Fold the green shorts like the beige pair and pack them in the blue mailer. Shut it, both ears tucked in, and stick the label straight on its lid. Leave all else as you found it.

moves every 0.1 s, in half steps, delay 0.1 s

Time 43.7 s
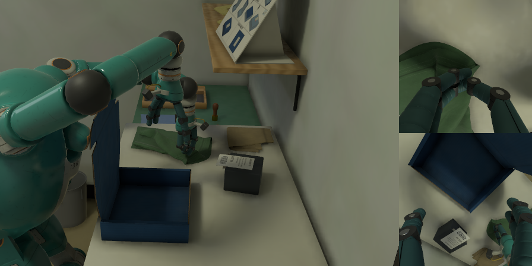C525 R485632532500600500431500573126t500425646i512574647m488574647e446584468 L496682593503600505445506417000t500499642i512501643m488499645e460633655

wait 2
Lt500493496i500503499m500506498
Lt500498498i500499500m500502499
Lt500503500i500496502m500498501
Lt500506502i500494503m500496502
Lt500504501i500495502m500498501
L500500502t500506501i500493502m500496501
L501502504t500515502i500485503m500487502
L503502505t500524503i500481503m500481502
L503502505t500529503i500475503m500476502
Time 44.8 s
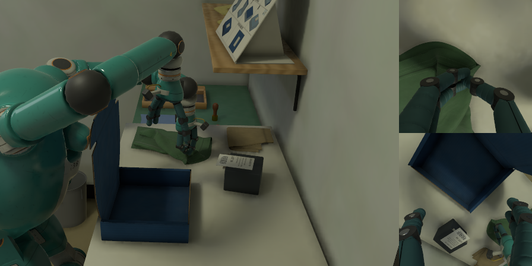C525 R485632532500600500431500573126t500425646i512574647m488574647e446584469 L496682594503600505445506417005t500512644i512490646m488489647e460633656

L503500505i500480501m500482501
L503502505t500509500m500489500
Li500494500
L501502504m500499500
L503500505t500499501
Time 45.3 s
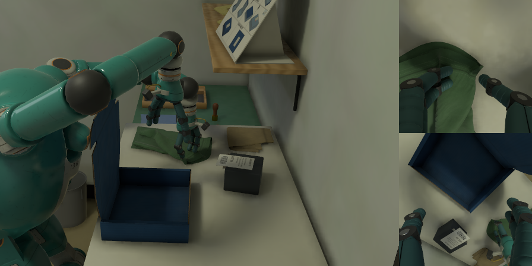C525 R485632532500600500431500573126t500425646i512574647m488574647e446584469 L497682595503600505445506417042t500530645i512472647m488471647e459633656

L503500505m500501500
L503502505t500499500i500501499
Lt500499500i500501500
L501502504
L503502505t500499500m500501499
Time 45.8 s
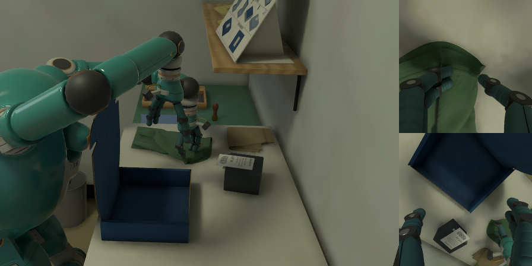C525 R485632532500600500431500573126t500425646i512574647m488574647e446584469 L498683596503600505445506417039t500529645i512473647m488472647e459633657

hold
hold
L500500500
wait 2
L500502500
L500506500
L500510500
L500512500
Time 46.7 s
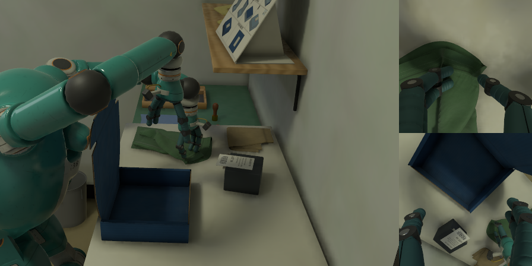C525 R485632532500600500431500573126t500425646i512574647m488574647e446584469 L498684596503600505445506417038t500528645i512473647m488473646e459634657

L500512500
L500512500
L500512500
L500512500
L500514500i500500499
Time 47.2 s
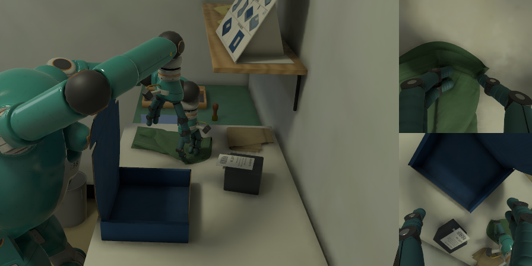C525 R485632532500600500431500573126t500425646i512574647m488574647e446584469 L498686596503600505445506417038t500528645i512473647m488474646e459635657

L500500500
Lm500499501
hold
hold
Li500500501m500499501
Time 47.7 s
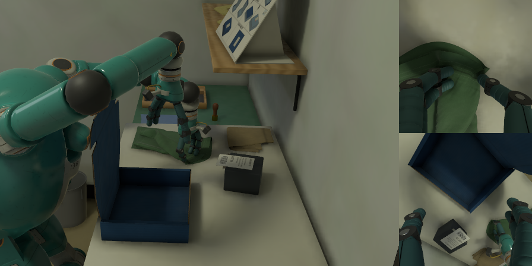C525 R485632532500600500431500573126t500425646i512574647m488574647e446584469 L498687596503600505445506417037t500528645i512473646m488474646e459635657

L500500500
Lt500495500i500504500m500504500
L500502500i500505500m500505500
L500504500i500505500m500505500
L500506500t500495500i500505500m500505500
Li500505500m500505500
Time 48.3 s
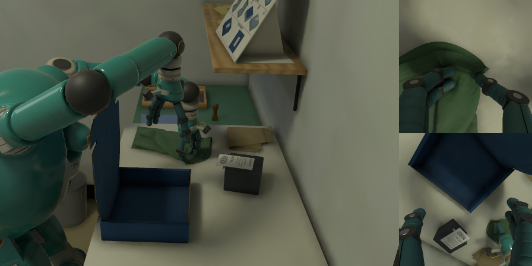C525 R485632532500600500431500573126t500425646i512574647m488574647e446584469 L498687596503600505445506417029t500523645i512478647m488477646e459635657

Lt500495500i500505500m500505500
Lt500495500i500505500m500505500
L500506500t500495500i500505500m500505500
Lt500495500i500505500
Lt500495500i500505500m500505500
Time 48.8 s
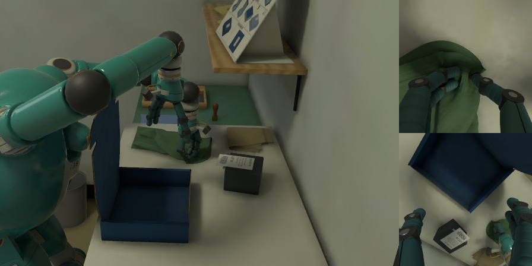C525 R485632532500600500431500573126t500425646i512574647m488574647e446584469 L498687597503600505445506417017t500517646i512484647m488481646e459635657

Lt500495500i500505500
Lt500495500i500505500m500504500
Lt500494500i500505500m500504500
Lt500494500i500506500m500504501
Lt500494499i500506499m500504500
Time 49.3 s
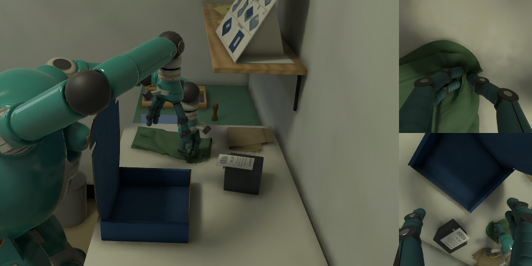C525 R485632532500600500431500573126t500425646i512574647m488574647e446584469 L498687597503600505445506417007t500511646i512490647m488485646e459635657

Lt500493499i500507499m500502500
L498506498t500493499i500507499m500499500
Lt500498499i500507499m500499500
Lt500497498i500504498m500502499
L500506500t500487493i500512494m500511497
Lt500477487i500519490m500518493
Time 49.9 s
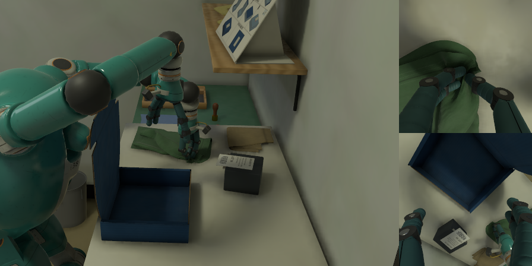C525 R485632532500600500431500573126t500425646i512574647m488574647e446584469 L498687596503600505445506417002t500508646i512493648m488485646e459635657

Lt500473483i500523487m500521491
Lt500474484
Lm500513494
Lm500513494
L500506500
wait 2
L500506500500500502500
hold
